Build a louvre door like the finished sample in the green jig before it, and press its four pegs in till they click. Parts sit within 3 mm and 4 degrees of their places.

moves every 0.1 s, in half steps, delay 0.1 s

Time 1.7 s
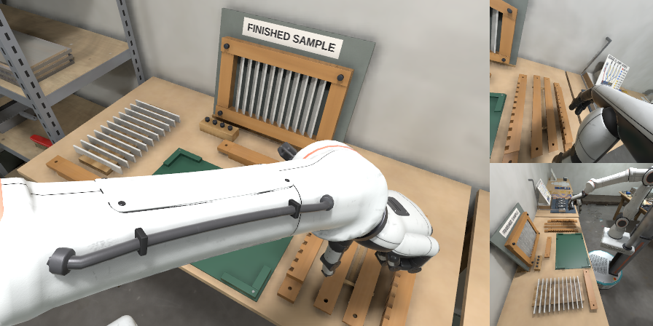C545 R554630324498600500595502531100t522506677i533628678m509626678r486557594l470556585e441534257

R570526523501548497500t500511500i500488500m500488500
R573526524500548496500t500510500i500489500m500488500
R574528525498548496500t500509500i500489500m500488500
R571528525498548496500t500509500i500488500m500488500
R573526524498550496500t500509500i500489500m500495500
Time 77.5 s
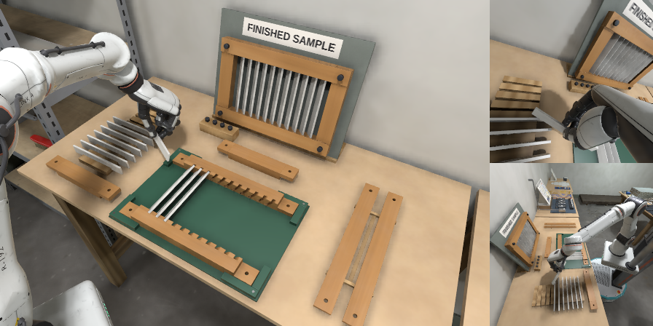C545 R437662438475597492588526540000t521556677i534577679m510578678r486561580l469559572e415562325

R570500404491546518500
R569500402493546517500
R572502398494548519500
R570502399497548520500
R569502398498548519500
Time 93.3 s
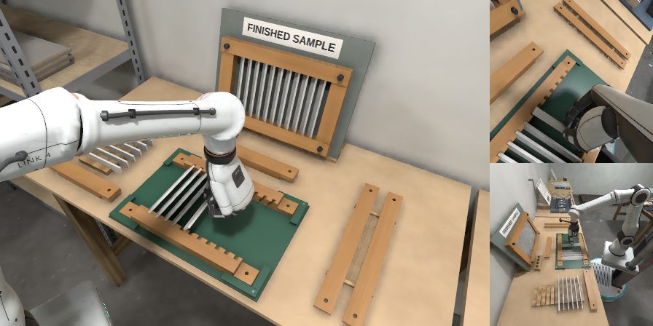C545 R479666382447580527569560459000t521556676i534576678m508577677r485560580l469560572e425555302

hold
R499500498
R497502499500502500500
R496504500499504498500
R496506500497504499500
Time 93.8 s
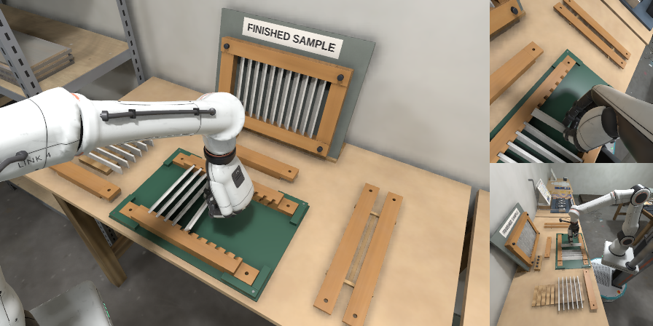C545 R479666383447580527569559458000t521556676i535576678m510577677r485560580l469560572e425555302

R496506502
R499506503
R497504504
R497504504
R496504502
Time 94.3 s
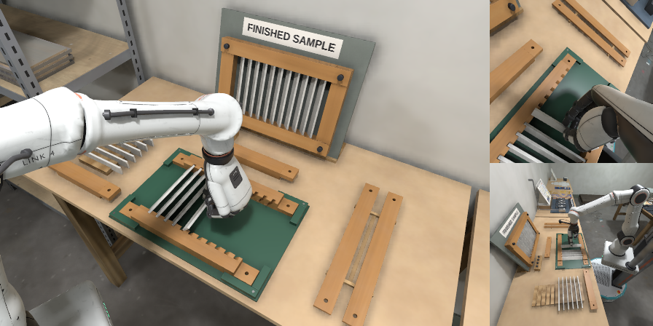C545 R478668384448581527568559457000t521556676i535576678m510577677r485560580l469560572e425555303

R496506500502498499500
R496508500504500498500
R494510501504502498500
R490512503504502498500
R488514504504502498500
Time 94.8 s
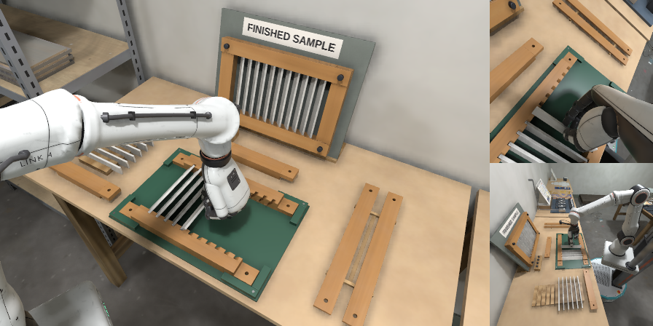C545 R477670384448581529569559458000t521555676i534576678m510577677r485560580l469560572e424555302

R485518505
R484522508499500498500t505529488
R487522509
R489516505t504529488i496487495m498488494
R489518505
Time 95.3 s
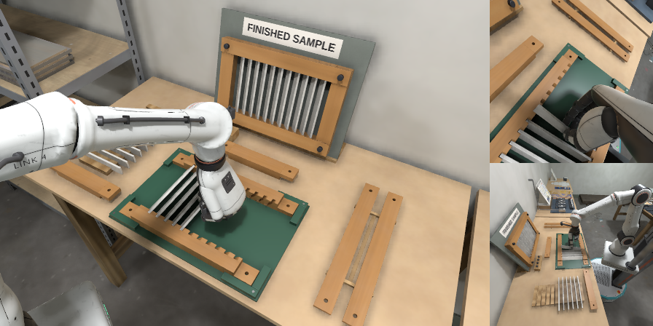C545 R475672385450581530569558457000t520555676i534575678m509577677r485560580l469560572e424555302

hold
R489516505
hold
Rt504522492i498490496m500491496
Rt501507498i499496499m500497499
Rt500499500i500501500m499500500
Rt500499500i500501500m500501500
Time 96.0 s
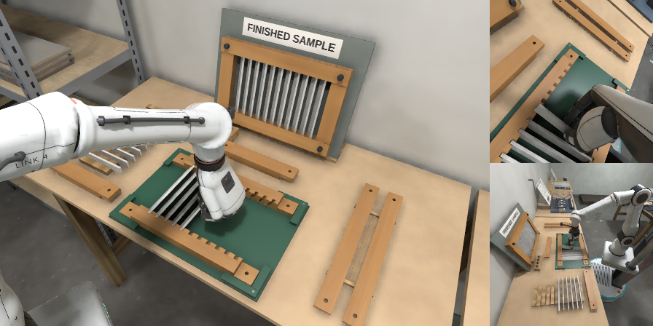C545 R475673385450581530569559457002t519554676i533577678m508577677r485560580l469560572e424555303

Rt500499500i500502500m500502500
hold
hold
hold
hold
R500498496504502500500t500498500i500502500m500502500r501500500l499500500
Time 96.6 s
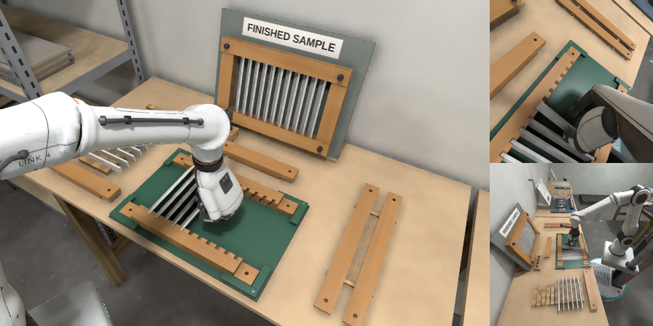C545 R474674386450581530569558457005t519552676i534579678m508579677r485560580l469560572e424555303

R504496494507504501500
R504494491510504502500t501499500i500503500m500501500r500499501l500499501
R506492490513504503500t502499500m500501500r500500505l500499502
R506492490514506502500i500502500r499498505l501499505
R505494488513506503500m501502501r500498510l502497508
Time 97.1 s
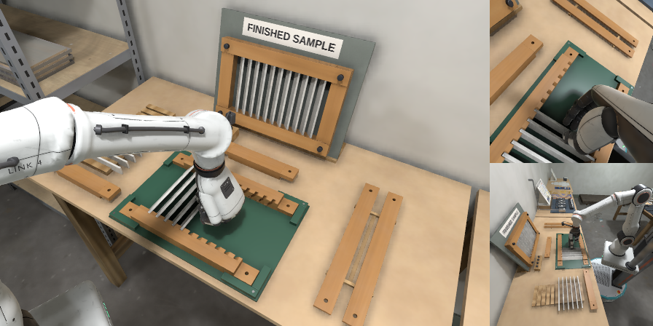C545 R475673385450577538567563460010t520550676i533582678m508581677r486560583l468559574e422554299

R504494491510504502500l501498505
R505496493507504501500r500499506l501500502
R503496496504502500500r500500503l501500502
Rr500500502
Rl500500502
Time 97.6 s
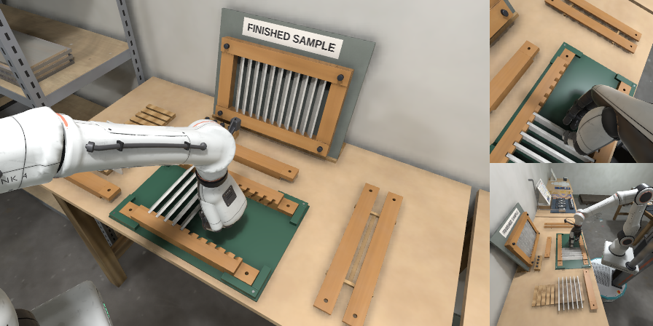C545 R476672384450574545565567463011t521550676i534583678m509583678r486557593l470556581e421553296

Rl500500502
hold
Rl501499502
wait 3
R504494495
R508488494
R510484493
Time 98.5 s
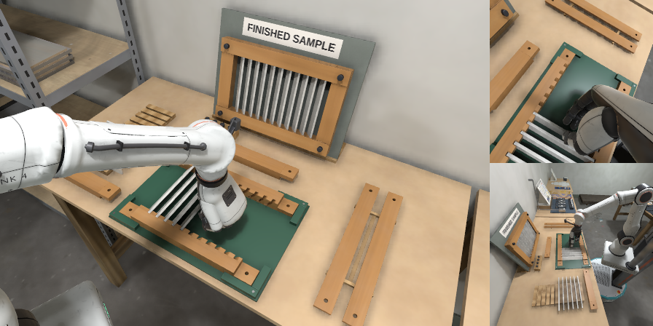C545 R477671383450574545565567463011t521550676i534583678m509583678r486557593l470555584e421553296

R510484493
R506490495
hold
hold
hold
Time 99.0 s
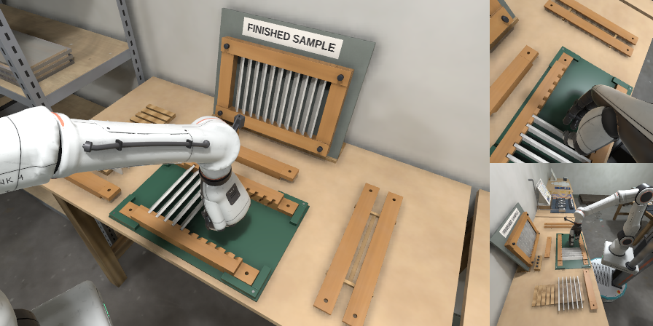C545 R478669383450574545565567463011t521550676i534583678m509583678r486557593l470555584e421553296

hold
R496492502500498500500t501501501i500498500m500498500
R489486510499494498500t501502499i500498499m500498499
R476482528498484492500t500501500i500499500m500499500
R460484545496474488500
R441486566495464485500t500500501
R429492581493456481500
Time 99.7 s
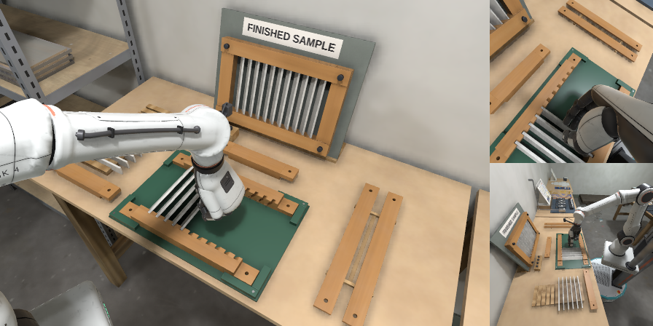C545 R472666390449578536574561472009t521551676i534582678m509582678r486557593l470555584e419553298

R425496586494454479500
R422494589494452480500
R421494587494452480500
R421496587496452479500
R420496586499452480500
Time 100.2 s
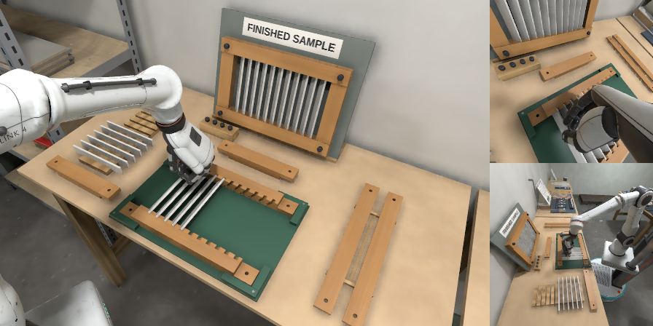C545 R451665412456590507590544505008t521552677i534581678m509582678r486557593l470555584e418556311

R417496585502452481500
R420498581506452481500
R419498579511452481500
R419496579513452482500
R419496579515452481500
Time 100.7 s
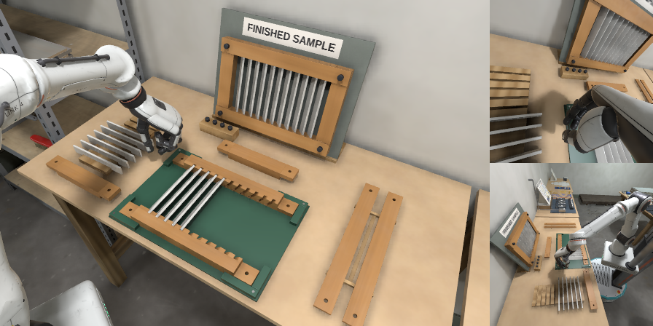C545 R430665435475597492585525547008t521552677i534581678m509582678r486557593l470555584e412560322

R421496578515452481500
R420498577515452481500
R426498571514456484500
R437500561512462487500
R456498545509474491500
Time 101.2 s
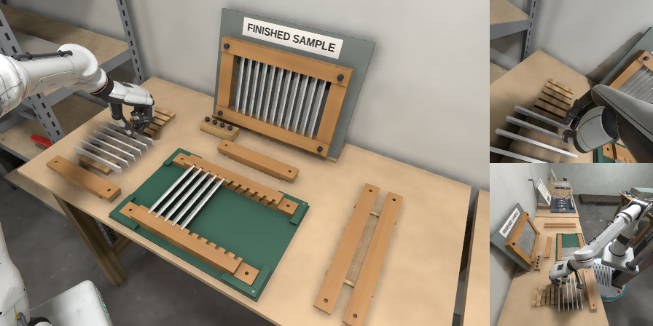C545 R410665456495600496559506581008t521552677i534581678m509582678r486557593l470555584e405565331

R475500526509484495500
R489498510506492499500
hold
hold
hold
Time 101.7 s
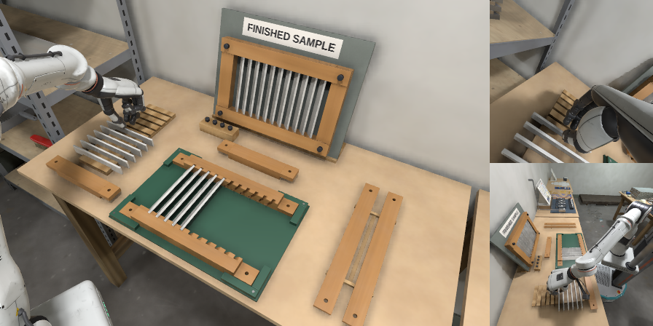C545 R405666461500600499550501587008t521552677i534581678m509582678r486557593l470555584e404566332

hold
hold
hold
R502504499
R502512499
R502520499
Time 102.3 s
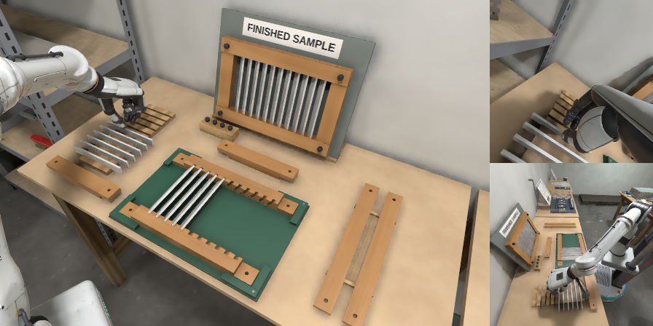C545 R405667461499600499550501587008t521552677i534581678m509582678r486557593l470555584e404566333

R501524497
R501524497
R501518497
R501510497
R499506498500500500500
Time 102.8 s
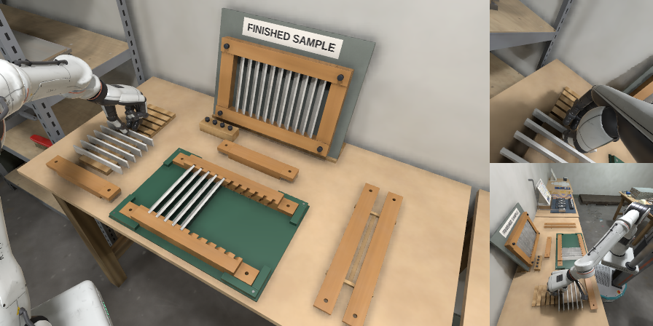C545 R406673461499600499550501587008t521552677i534581678m509582678r486557593l470555584e404567335

hold
hold
hold
Rt500506500i500495500m500495500
hold
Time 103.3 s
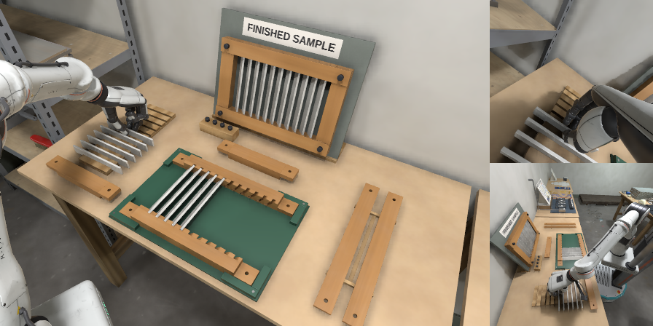C545 R405673461499600499550501587008t521552677i534581678m509582678r486557593l470555584e404568335

Rt500506500i500494500m500494500
Rt500507497i499497498m499497498
Rt502518493i498492496m499493495r500500497l500501497
Rt503529488i497488494m499488493r500500496l501500496
Rt504530487i497486494m499487493r500500496l501501496
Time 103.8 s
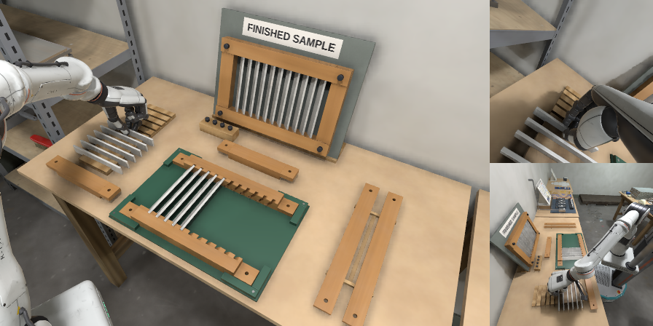C545 R405673461499600499550501587001t521556677i534578678m509578678r486557592l470556582e404568335

R502492499r500500496l501501496
R502482499t503529488i497486495r500500496
R501470497r500501496l500501497
R507462492498504501500r500501496l500501497
R516460483497508504500
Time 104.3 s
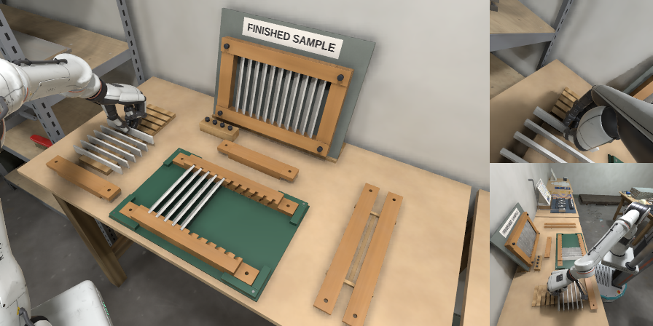C545 R406669461499600499550501586000t521556676i534578678m509578677r486558585l470558577e404566333

R533464468495516507500r499501496l500501497
R551474450493526508500
R567486434489536510500
R575494426488540513500r500502498l500501499
R580498423487542514500
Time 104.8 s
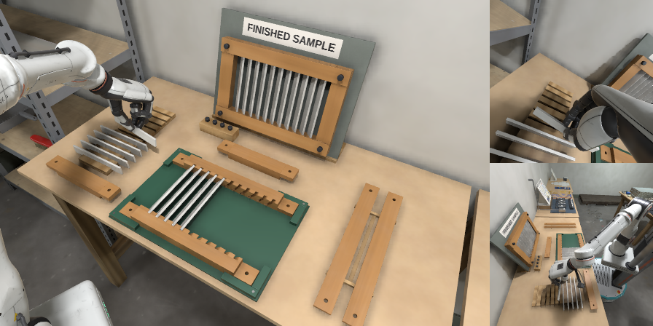C545 R418662449491599495568510572000t521556676i534577678m509578677r486559581l469559573e409561325

R582500418487544514500
R582500418486544512500
R579500422486542512500
R581500421487542514500
R580502419489542514500
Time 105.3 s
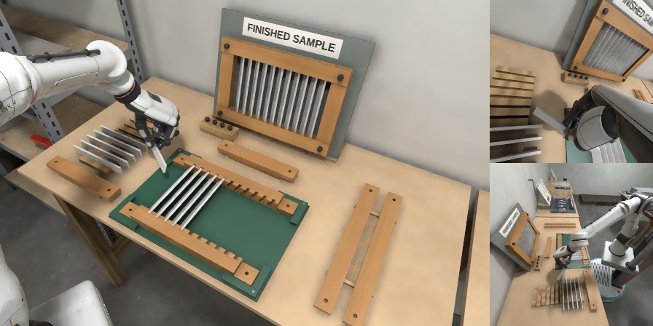C545 R438662428475596492588527538000t521556676i534577678m509578677r486560580l469560573e414558317

R583502415492542515500
R581500416495542516500
R582500414495542516500
R582502414497542517500
R580502414499542516500
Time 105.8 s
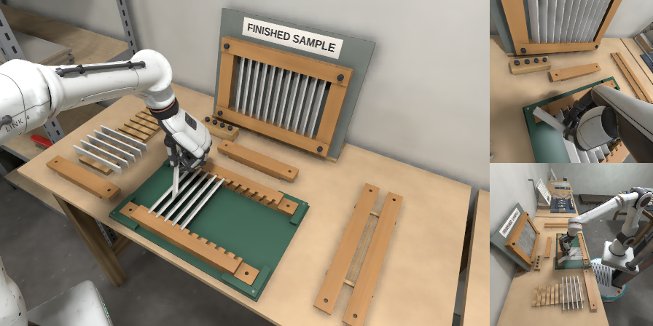C545 R459662406457590502591543501000t521556676i534577678m509578677r486560580l469560573e420555308

R580500414499542516500
R578502415499542516500
R576504416499540516500
R564508427498534514500
R551512442498528510500
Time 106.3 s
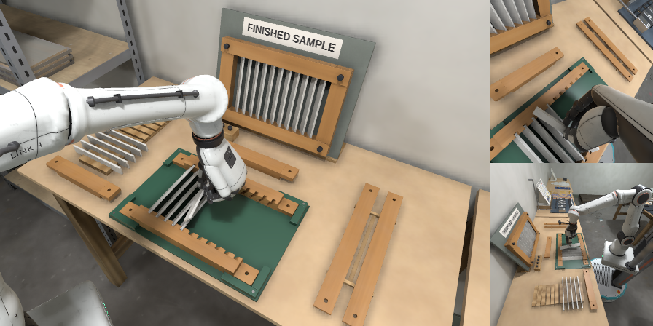C545 R479663385447582521576557469000t521556676i534577678m509578677r486560580l469560573e424555302

R533514463498518505500
R515512481496508502500
R505508493
hold
R499500498500500500500
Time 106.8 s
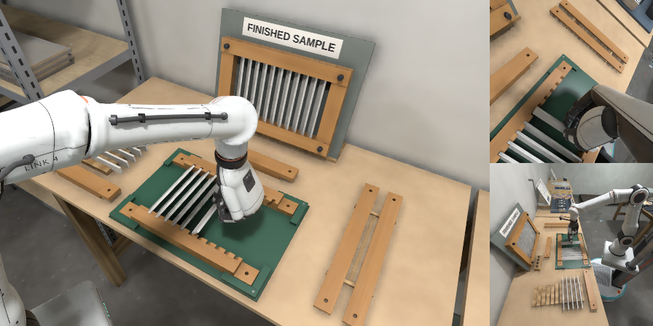C545 R485666379447580527569560459000t521556676i534577678m509578677r486560580l469560573e427555302

hold
hold
R499498498
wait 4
R499498498499500498500
R497500499
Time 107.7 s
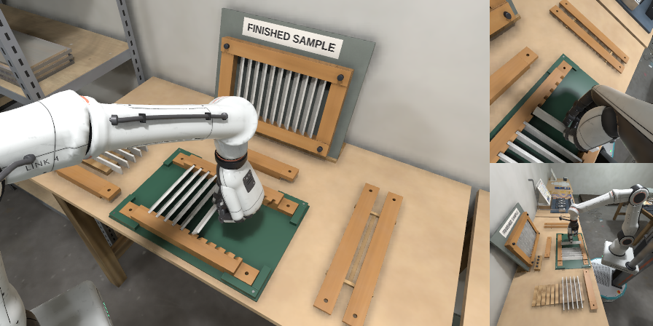C545 R485666379447581527570559459000t521556676i534577678m509578677r486560580l469560573e427555302

R496502500500502496500
R496502500500502496500i497485494m499487494r499501499
R496502500500502496500
R496504500498502496500
R495504503
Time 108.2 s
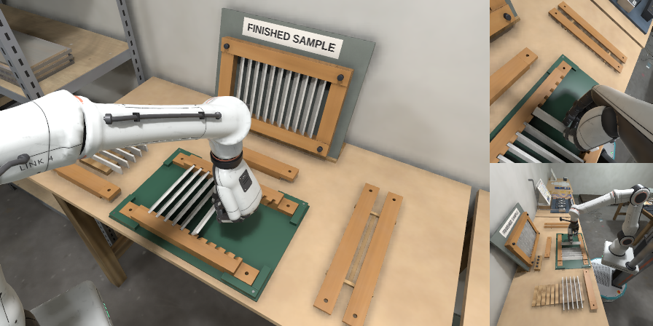C545 R484667380450583527571556458000t521556676i534577678m509578678r485561579l469560572e425555301

R497504504
R499504503
R499504503
R496504502
R496504500502500499500
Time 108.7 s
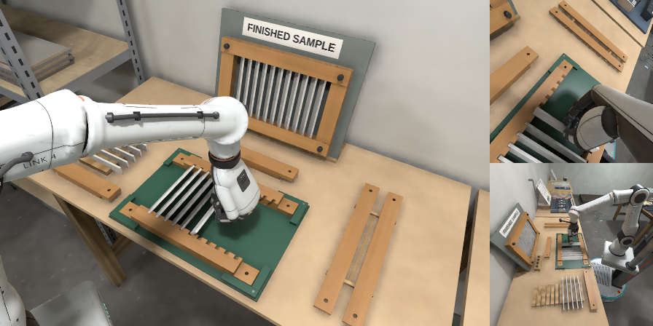C545 R484669381450583526571556457000t521556676i534577678m509578678r485561579l469560572e426555302

R494506501504500498500
R491508500504502498500
R489510501
R489512501504502498500
R489512501
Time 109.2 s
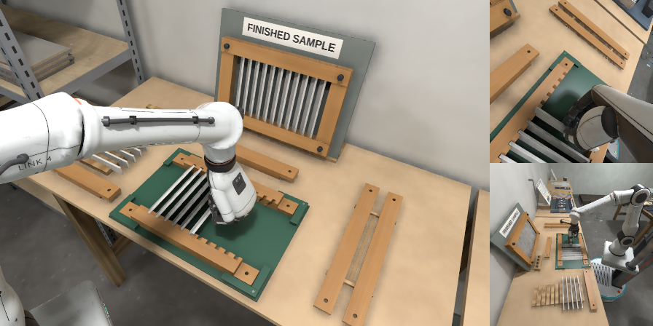C545 R482671382452583529571556458000t521556676i534577678m509578678r485561579l469560572e425555302

R487512502502502499500
R490512503
R493508504
hold
R499500498
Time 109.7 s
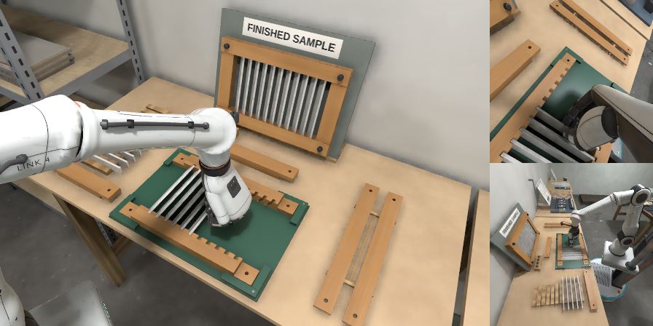C545 R479674383452583530571556457000t521556676i534577678m509578678r485561579l469560572e424555302

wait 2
Rt503522492i497488496m500491496
Rt501508498i499496499m500497499
Rt500499500i500501500m500501500
Rt500499500
Rt500499500i500502500m500502500
Rt500499500i500502500m500502500
Rt500499499
hold
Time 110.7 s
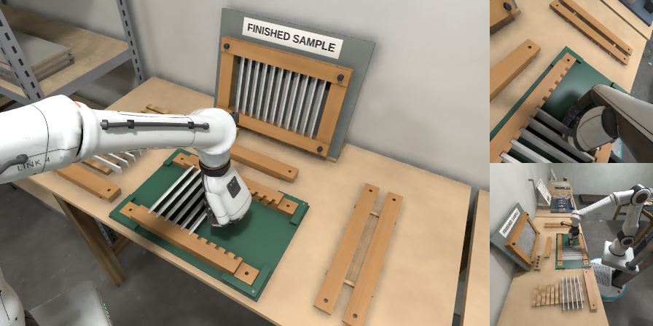C545 R479674383452583530571556458006t521553677i534580678m509581678r485561579l469560572e424555302

hold
Rr500499502l500499502
Rr501495505l500497507
Rt500499501r501497508l500498505
Rr500499505l501498507
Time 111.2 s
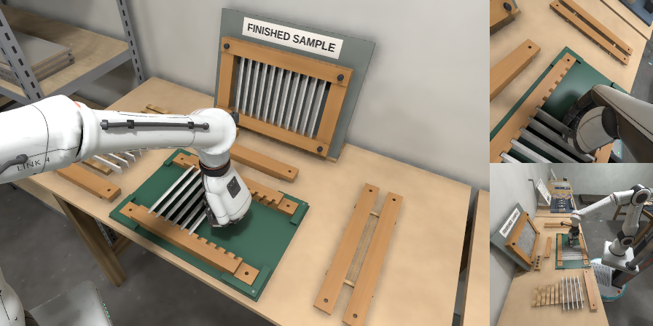C545 R479674383452583530571556458007t521552676i534581678m509581678r486557585l468557578e424555302

Rr500500504l502499505
R503496496r500500503l502498504
R504490495r500500503l501500502
R510480493i499500500r500500503l500500502
R510470493499498498500r500500503
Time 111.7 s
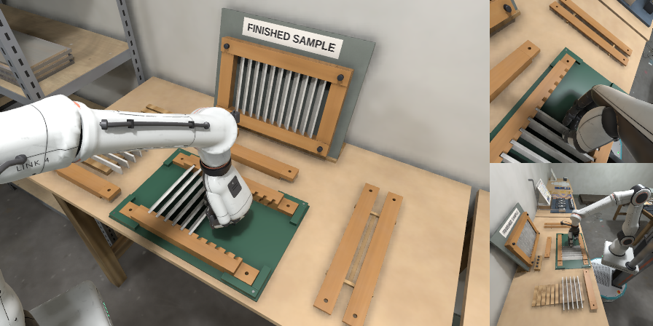C545 R481672382452583530571556458008t521552677i534581678m509581678r486557591l470556584e424555301

R500464504498490496500r500500503
R482468522499482494500
R457478544497472490500
R437486561498464487500
R425492572499458485500
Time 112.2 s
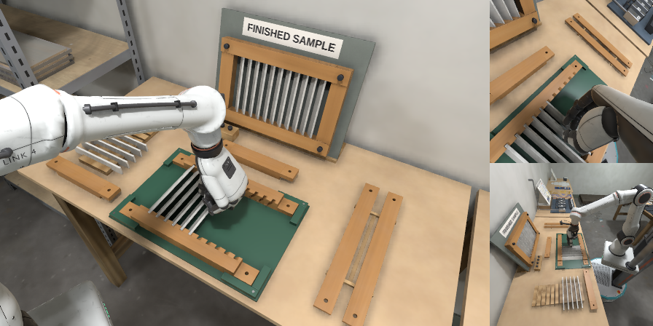C545 R473665390454587519582550472008t521552677i533581678m509581678r486557594l470556585e421554302

R419496575498456483500
R416496577498456483500
R416496577499456485500
R418498573500456487500
R416498577502456486500
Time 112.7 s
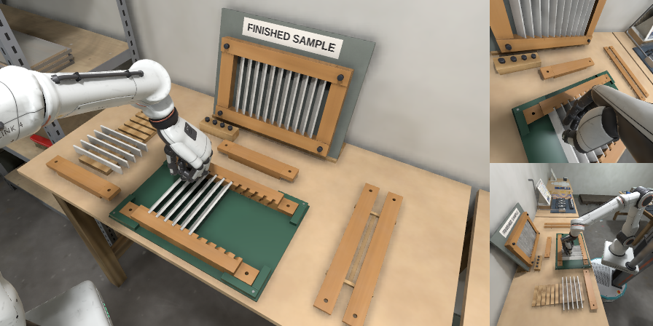C545 R452665410465594498593535509008t521552677i533581678m509581678r486557594l470556585e417556310

R416498574504456487500
R416496572506456486500
R417496571509458487500
R416498572512456487500
R417500571514456488500
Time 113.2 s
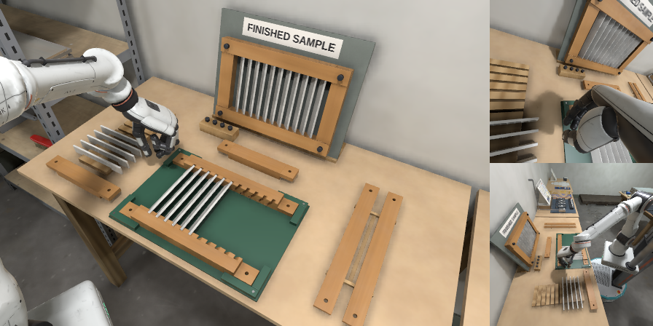C545 R429665430482598490585521548008t521552677i533581678m509581678r486557594l470556585e411558318

R418498569515456490500
R418498569512456489500
R418498569512456489500
R428498561512462489500
R440498551512468492500
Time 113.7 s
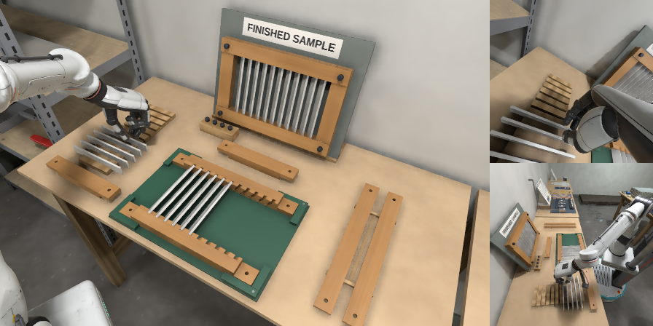C545 R408666449497600495561506579008t521552677i533581678m509581678r486557594l470556585e405562326

R458500537509476495500
R475500522506484499500
R489498510
R501498502503498501500
R504498498
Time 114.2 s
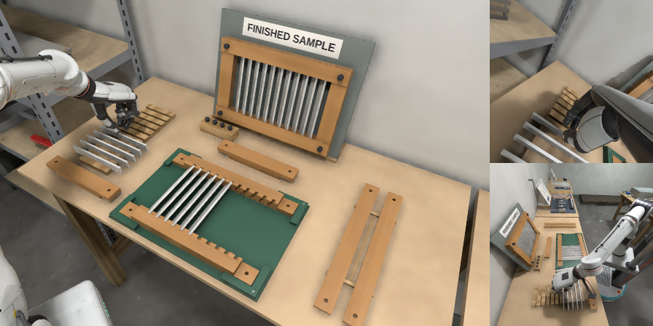C545 R402666455500600499550501587008t521552677i533581678m509581678r486557594l470556585e403564328

hold
hold
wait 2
R501504497
R499512498
R499520498
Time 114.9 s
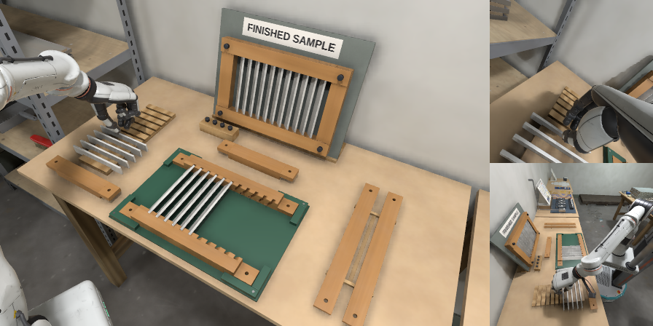C545 R402667455499600499550501587008t521552677i533581678m509581678r486557594l470556585e403564328

R499524498
R501522497
R501518497
R501512497
R501506497
